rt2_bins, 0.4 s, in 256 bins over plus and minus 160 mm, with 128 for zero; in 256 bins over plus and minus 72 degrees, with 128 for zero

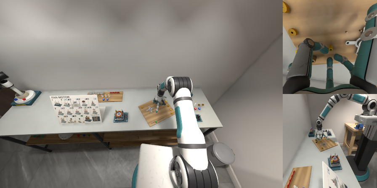R 673 85 900, 0 0 -100, 45 89 0, 21, tips 0 -19 133, 113 -36 129, 11 15 132, -11 15 132, -113 -37 129. Base. Camera 22 196 1808, 64 8 -76, 12 -99 0

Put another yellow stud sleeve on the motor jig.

0 128 128 125 128 128 127 221 128 128 128 128 128 128 128 128 128 128 128 128 128 128 128 128 128 128
